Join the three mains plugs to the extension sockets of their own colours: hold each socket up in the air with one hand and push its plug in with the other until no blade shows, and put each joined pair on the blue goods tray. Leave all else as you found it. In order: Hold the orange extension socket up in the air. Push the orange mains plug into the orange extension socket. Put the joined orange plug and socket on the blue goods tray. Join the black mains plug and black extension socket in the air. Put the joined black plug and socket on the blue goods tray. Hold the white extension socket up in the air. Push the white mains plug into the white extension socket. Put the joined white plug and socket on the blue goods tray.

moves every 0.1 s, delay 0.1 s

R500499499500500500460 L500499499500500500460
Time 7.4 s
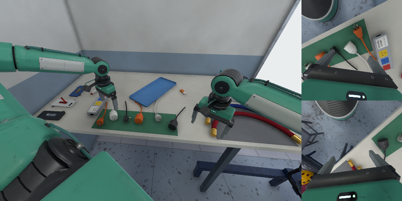C538 R559600330500600500423500564110e620557261 L444607377501600500423501564110e377521318

R498498500501500501460 L502500497501499500460
R494497502501499504460 L506501496501497499460
R487496506502497508477 L514502493502494499475
R478494511504496512500 L522504491504491499500
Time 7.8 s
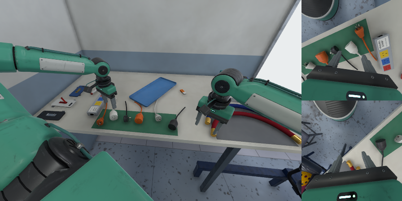C538 R556599332494600501422494563059e619558262 L447608376502600501420501560059e378521319

R472492515505496515500 L529507488506489498500
R470490516506495517500 L532508487507487497500
R469490516506495517500 L534508486507486497500
R469490515506495517500 L534507486507486497500
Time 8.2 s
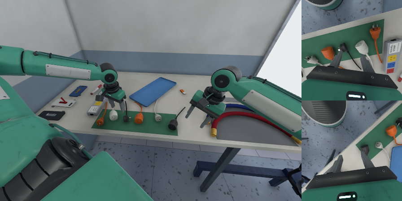C538 R544596339471595508422472556059e616565264 L460611371504599511410498544059e379526324

R469490516505495517500 L535508486507486497500
R470490516505495517500e488517508 L535509485507486497500e506549528
R473490514505495516500 L530507487506488497500e509547525
R478492510505496513500 L521504491504491498500e510520518
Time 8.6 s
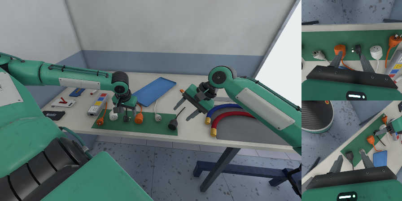C538 R531592346448585511428450547059e611572267 L474615365504598521403499526059e382542334

R482492508504497510500 L516502493503493498500e516491514
R483492507503497510500 L515502492503494498500
R480491509504497512500 L513502494503495499500
R476492512505497514500 L510502495502496499500
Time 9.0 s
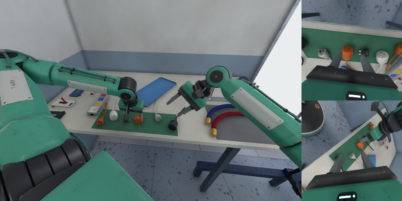C538 R523589351434575512435436541059e606578270 L480617363503597526401499516059e390536340

R480492510504497511500 L506501497
R487494505502498507500
R494496502501499504500
hold
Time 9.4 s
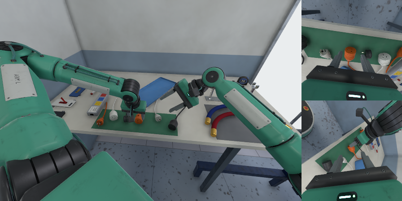C538 R517587354426566512442427537059e602582271 L481617363504596526401500514059e392533341

R500499498501500500500
hold
hold
hold
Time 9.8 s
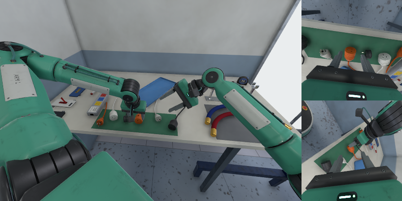C538 R517587354426566513442427536059e602582271 L481617363504596526401500514059e392534341

hold
R501498498 L500498498
R500498497 L500497497
hold
R500499498
hold
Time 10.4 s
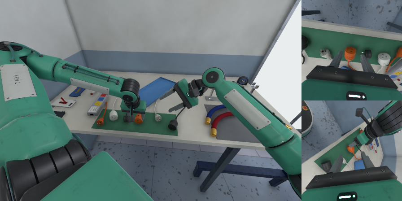C538 R517587354426566513442427536059e602582271 L481617362504596526401500514059e392533341

hold
L500503500
L501508501500499500500
L503515503
L504520505500498499500
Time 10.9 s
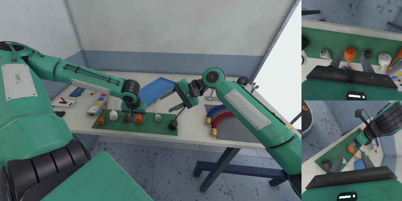C538 R517587354426566513442427536059e602582271 L482620363503596526401500513059e394532343

L503522505
L501520504
L501513503
L501507502
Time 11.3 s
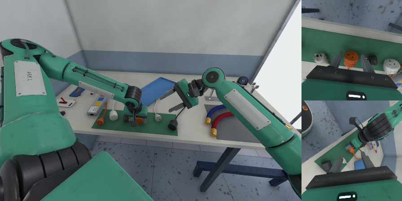C538 R517587354426566513442427536059e602582271 L483629365504596526401501512059e399533346

L500502500
hold
L500499498
L500499498500500500460
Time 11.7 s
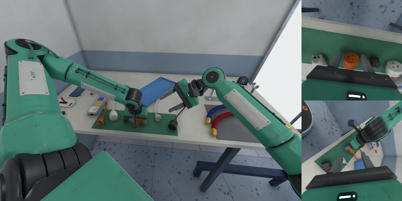C538 R517587353426566513442427536059e602582271 L483630366504596526401501512059e399533347

L500499499500500500460
L500499499500500500460
L500499499500500500490
L500499499500500500490
L500499499500500500490
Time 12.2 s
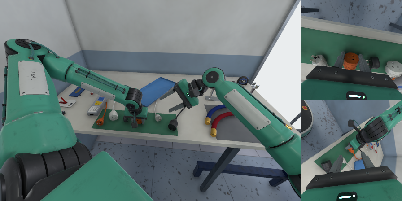C538 R517587354426566513442427536059e602582271 L483630366504597526401501512043e399533347

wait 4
L500489499
R499499499 L500478499
R495499502501500501500 L499468498500499499500
R491499505501500503500 L497465498500498498500
